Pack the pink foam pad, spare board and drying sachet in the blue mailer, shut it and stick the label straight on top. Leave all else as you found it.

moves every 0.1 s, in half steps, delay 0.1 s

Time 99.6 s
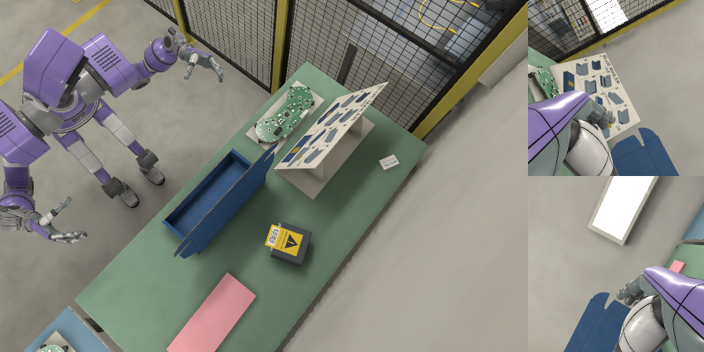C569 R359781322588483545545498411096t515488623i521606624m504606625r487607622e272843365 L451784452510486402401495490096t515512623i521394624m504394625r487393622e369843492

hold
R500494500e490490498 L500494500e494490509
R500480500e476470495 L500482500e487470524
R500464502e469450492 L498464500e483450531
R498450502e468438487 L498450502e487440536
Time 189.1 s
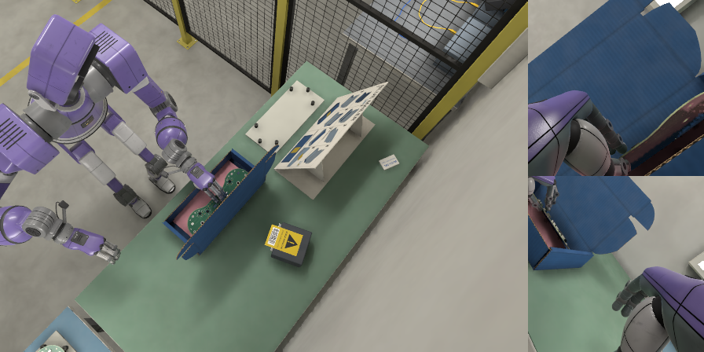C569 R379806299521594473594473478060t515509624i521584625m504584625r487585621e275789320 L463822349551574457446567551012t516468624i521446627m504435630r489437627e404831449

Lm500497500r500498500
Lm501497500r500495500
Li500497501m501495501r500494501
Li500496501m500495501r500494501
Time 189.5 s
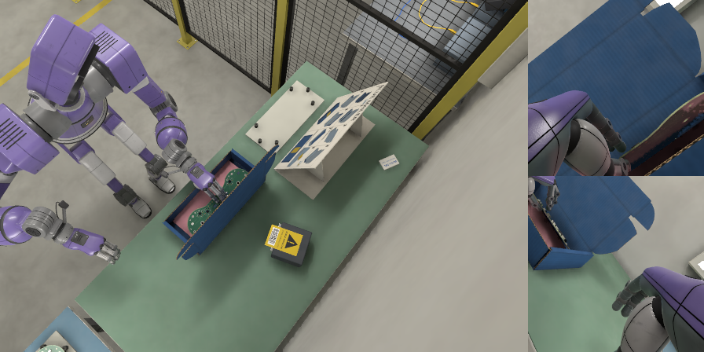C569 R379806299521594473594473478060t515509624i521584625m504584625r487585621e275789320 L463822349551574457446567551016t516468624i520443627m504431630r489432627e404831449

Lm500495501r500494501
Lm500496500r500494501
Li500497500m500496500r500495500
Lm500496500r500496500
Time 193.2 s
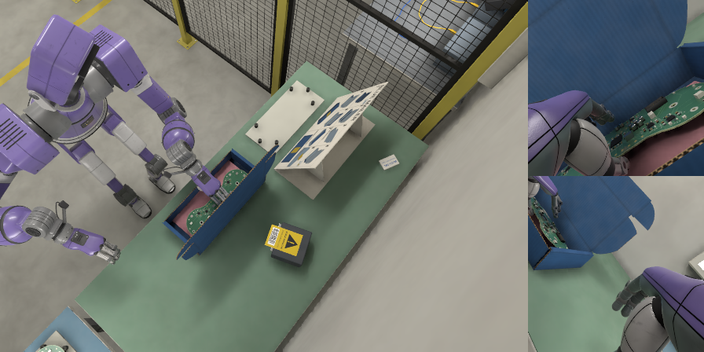C569 R379806299521594473594473478060t515509624i521584625m504584625r487585621e275789320 L461829351521596480429529564062t516465624i521391623m504385624r487386619e415827439

L490502508509500508500
L493500505505500505500
L498500502
hold
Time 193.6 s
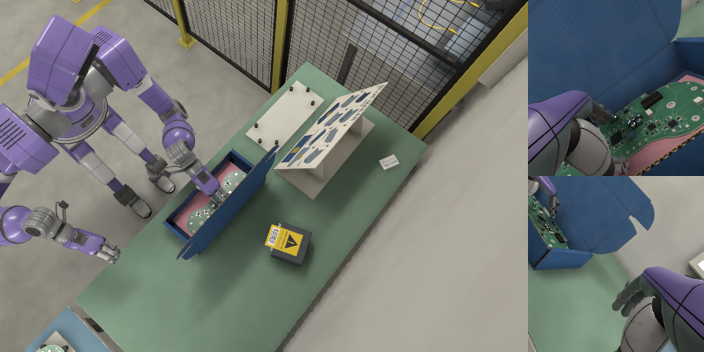C569 R379806299521594473594473478060t515509624i521584625m504584625r487585621e275789320 L459829353516598486427521566062t516465624i521391623m504385624r487386619e416826437

Lt500502500
L500498500
L500480502
L500458502498498500500
L497432505498496498500
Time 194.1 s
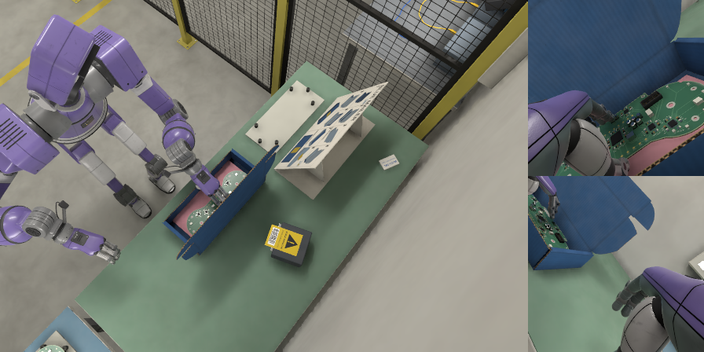C569 R379806299521594473594473478060t515509624i521584625m504584625r487585621e275789320 L459828353516598486427521566064t516467624i521391623m504385624r487386619e417826437

L498418512496496497500e539476479
L505412524495498495500e556468497
L517418536495500495500e554470507
L532424551495502493500
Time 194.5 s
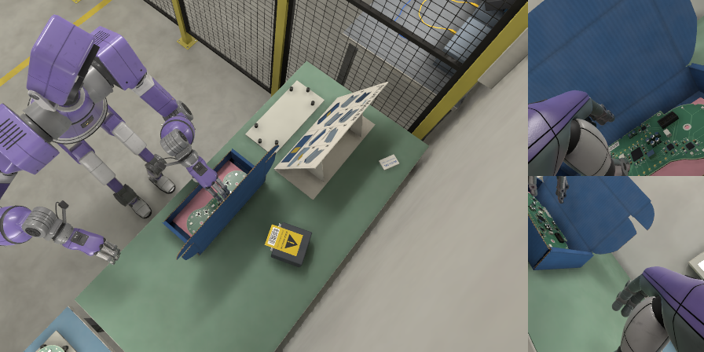C569 R379806299521594473594473478060t515509624i521584625m504584625r487585621e275789320 L459813355518597484427524563064t516467624i521391623m504385624r487386619e424822434

L546430564493506493500
L555434572491510492500
L560434577491510492500
L559436579492510490500
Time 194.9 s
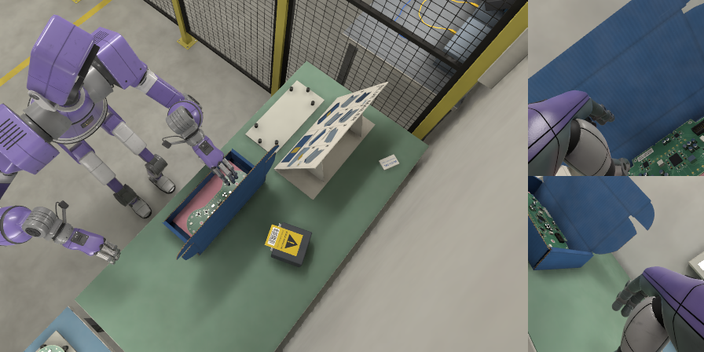C569 R379806299521594473594473478060t515509624i521584625m504584625r487585621e275789320 L467798367522595478430531565064t516467624i521391623m504385624r487386619e432817440

L560436577490510490500
L559440573489510492500
L565438572489510492500
L571444561490510490500
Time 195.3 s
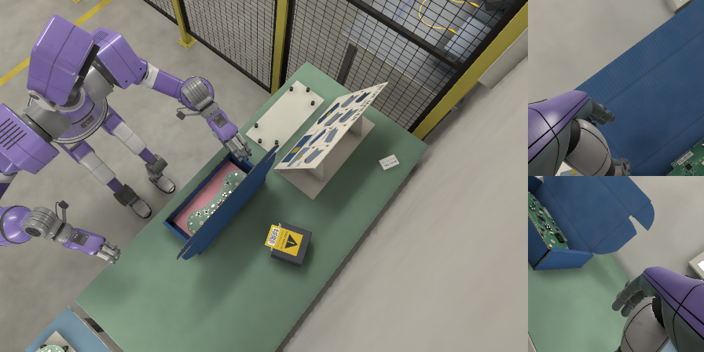C569 R379806299521594473594473478060t515509624i521584625m504584625r487585621e275789320 L480784383527592470438540567064t516467624i521391623m504385624r487386619e438812451

L578448548488512489500
L589452534486512489500
L597456524486514489500e527468495
L603460517484514489500e532464484
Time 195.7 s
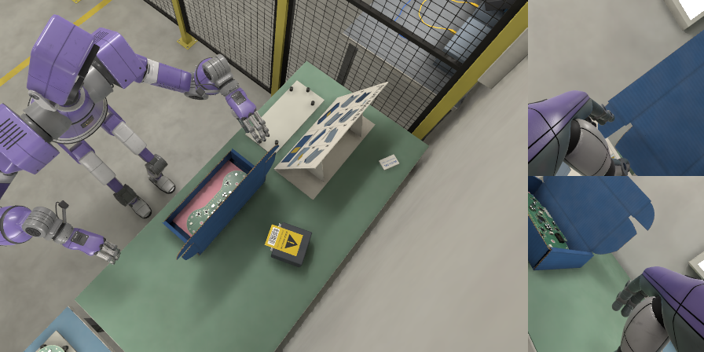C569 R379806299521594473594473478060t515509624i521584625m504584625r487585621e275789320 L496773393530587460447550569064t516467624i521391623m504385624r487386619e443806457

L606460511484514489500
L606462509484514489500
L609462508482516488500
L607464507482516488500
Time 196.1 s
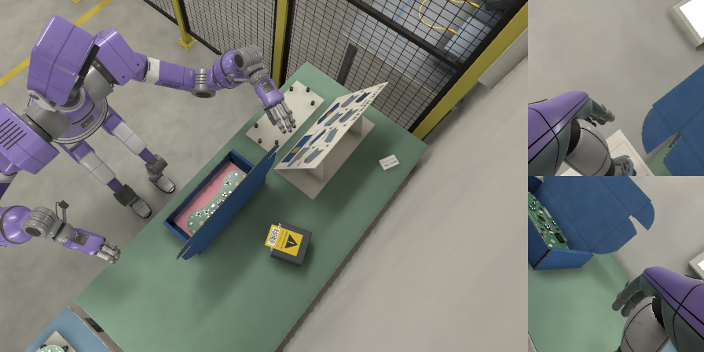C569 R379806299521594473594473478060t515509624i521584625m504584625r487585621e275789320 L518764396531579447459561568064t516467624i521391623m504385624r487386619e450797454

L600466508484514491500
L564476505491508494500
L524490501497502495500
L502500498
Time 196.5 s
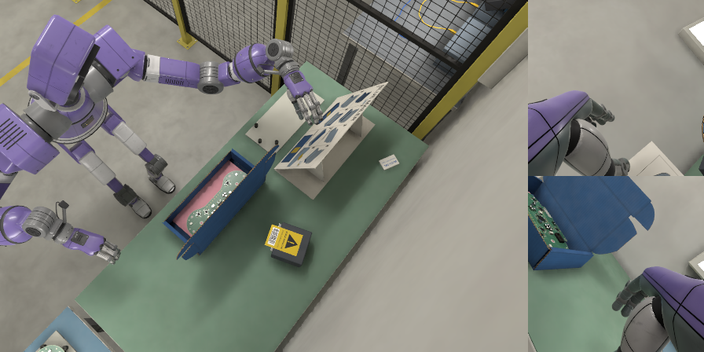C569 R379806299521594473594473478060t515509624i521584625m504584625r487585621e275789320 L537757397529571436470571564064t516467624i521391623m504385624r487386619e458782449

hold
hold
hold
hold
Lt511521501
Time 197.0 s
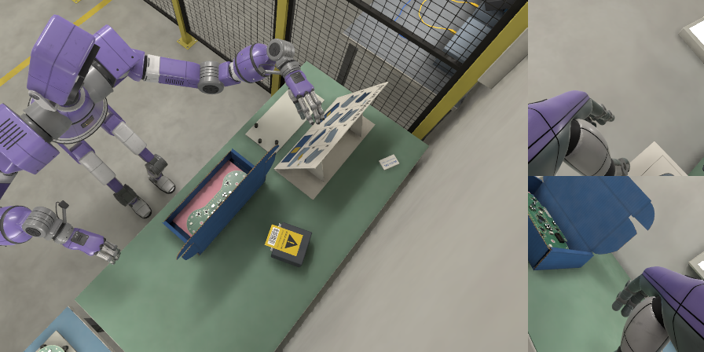C569 R379806299521594473594473478060t515509624i521584625m504584625r487585621e275789320 L537757397530571436470571564064t516467624i521391623m504385624r487386619e458782449

Lt510529501
Lt509527501
Lt509517500
Lt509512499
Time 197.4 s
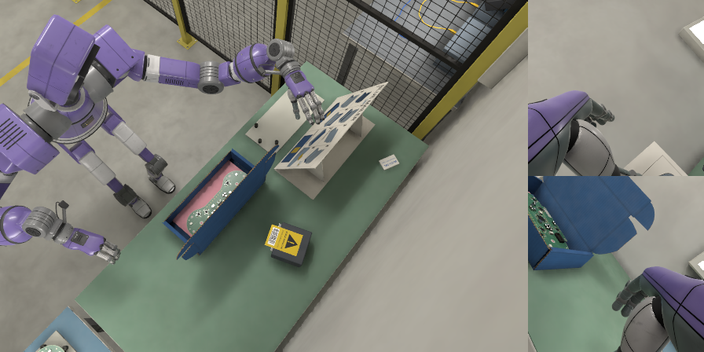C569 R379806299521594473594473478060t515509624i521584625m504584625r487585621e275789320 L537757397530571436470571564090t526493625i521391623m504385624r487386619e458782449

Lt509512497
Lt508513496
Lt507509496
Lt508505497
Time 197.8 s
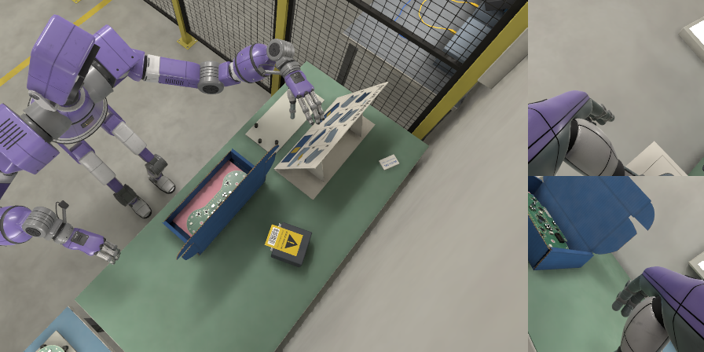C569 R379806299521594473594473478060t515509624i521584625m504584625r487585621e275789320 L537757397530571436470571564096t538509623i521391623m504385624r487386619e458782449

Lt510501497
Lt509500497
Lt511500497
Lt506499499
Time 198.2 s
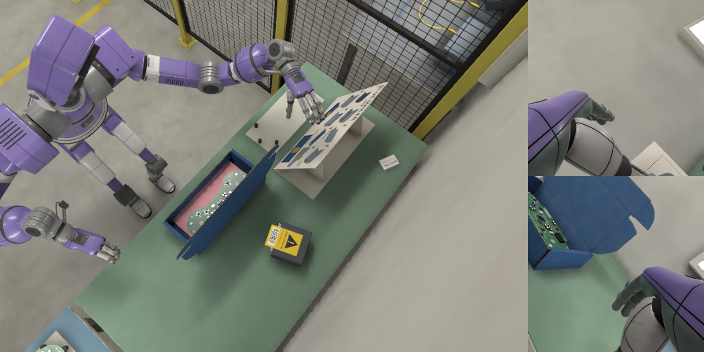C569 R379806299521594473594473478060t515509624i521584625m504584625r487585621e275789320 L537757397530571436470571564096t549513619i521391623m504385624r487386619e458782449

Lt512488499i501492496m500498500
Lt530449488i503482490m500487496r499494498
Lt524412469i504475484m500479491r498486492
Lt492403461i504472477m500471484r496477485
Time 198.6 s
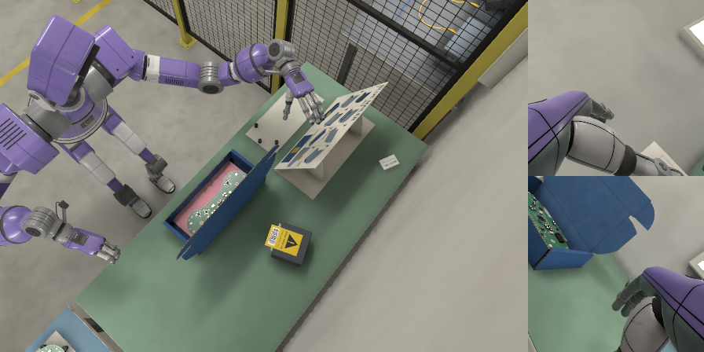C569 R379806299521594473594473478060t515509624i521584625m504584625r487585621e275789320 L537757397530571436470571564096t570496615i522384620m504380623r487384619e458782449

Lt470432470i503484484m500479487
Lm500486489r498486489
Lt488491496i501497496m500493493r499491492
Lt495497499i500497496
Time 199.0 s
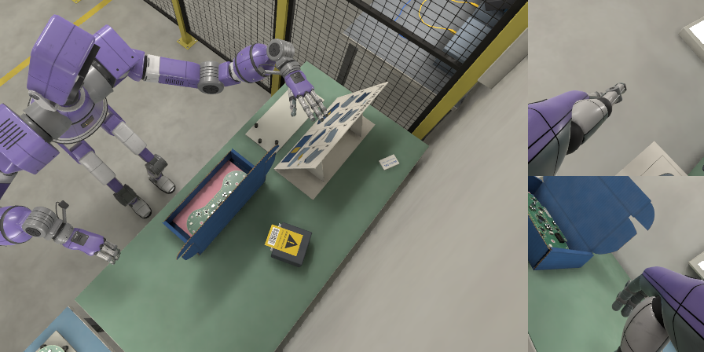C569 R379806299521594473594473478060t515509624i521584625m504584625r487585621e275789320 L537757397530571436470571564029t560399576i526360601m504350606r483361603e458782449

hold
Lr500498498 B500501499
Lt501500500 B500504498
B499507496
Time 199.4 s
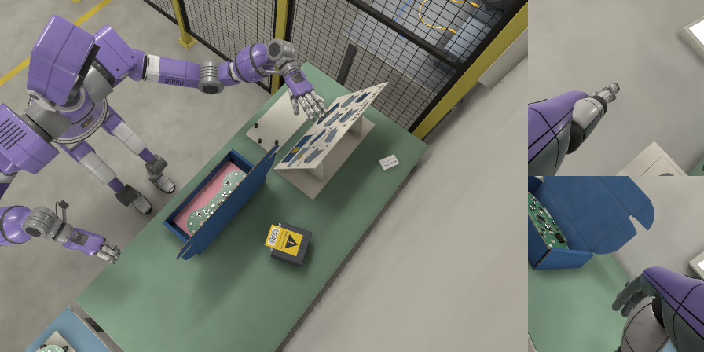C569 R379806299521594473594473478060t515509624i521584625m504584625r487585621e275789320 L537757397530571436470571564028t556396575i526359601m504346602r482355597e458782449

B498510494
Lt499499500 B497513492
B497516490
Lt500500499 B496518489
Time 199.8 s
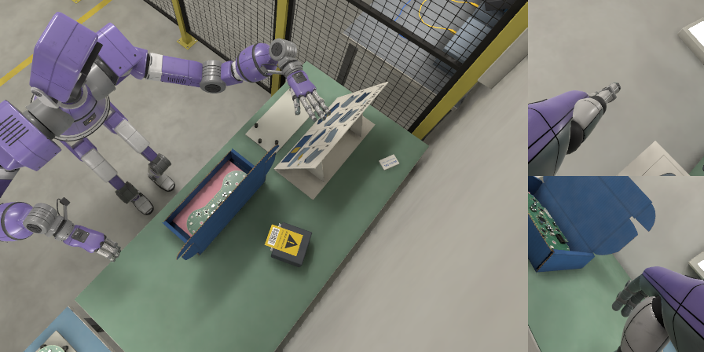C569 R379806302520594472593473476060t515509624i521584625m504584625r487585621e275789324 L538757397529571436471571565029t557397575i526359601m504346602r483354597e461782451

Lt499500500 B496521487
B495523486
B495526484
B495528483
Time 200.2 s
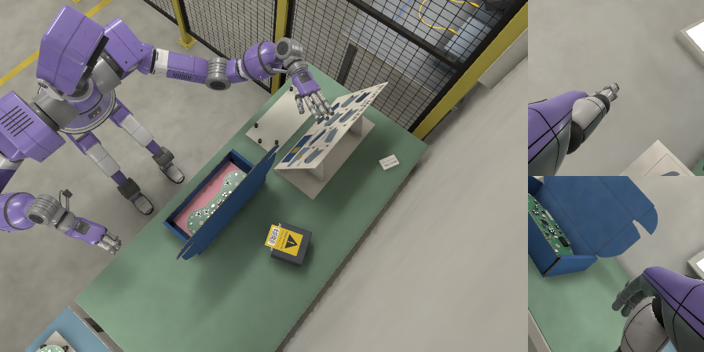C569 R379806308519594472592473473060t515509624i521584625m504584625r487585621e276789334 L542757397527571435474571566029t555396574i526359601m504346602r483354597e466782454

B495530482
B494532481
B493534480
B493536478
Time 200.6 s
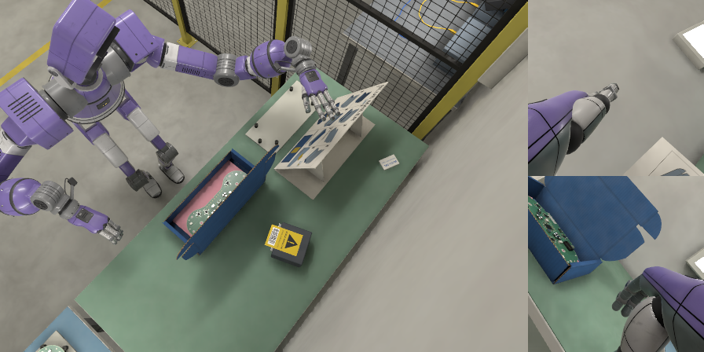C569 R379806316518594471591473468060t515509624i521584625m504584625r487585621e278789348 L547757398524571433477571567029t555396575i526359601m504346602r483354597e474782458

B493537477
B493539476
B493540475
B493541475
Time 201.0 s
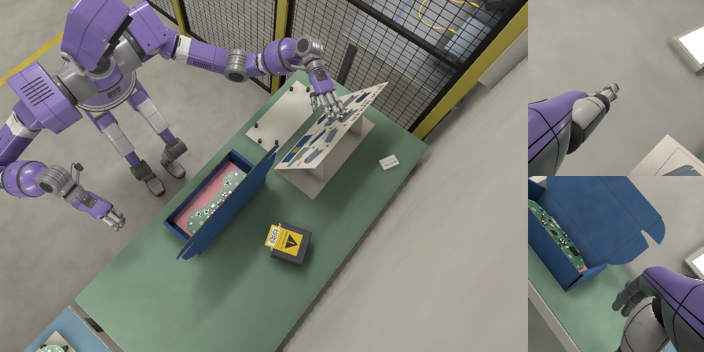C569 R380806327516594470589473462060t515509624i521584625m504584625r487585621e281789366 L552757398519571432481571568029t555396575i526359601m504346602r483354597e483782463

B492542475
B492542475
B492543474
B493543474
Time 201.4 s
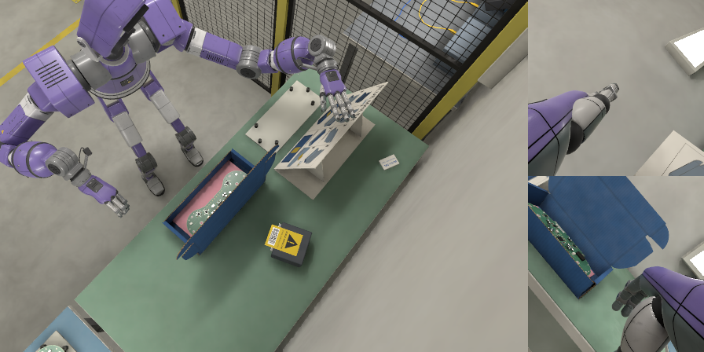C569 R382806340514594469586473456060t515509624i521584625m504584625r487585621e286789385 L559757397514571431486571569029t555396575i526359601m504346602r483354597e495782467

B493542474
B492542474
B492541475
B492541475
